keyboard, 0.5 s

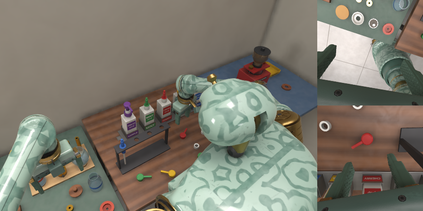R 126 854 772, -1 100 1, -70 0 -71, 57. L -273 664 361, 1 100 0, 79 0 61, 110. Base. Camera 993, 1 71 71, 100 -2 0

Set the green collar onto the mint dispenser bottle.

R> d74 f52 s105 q14
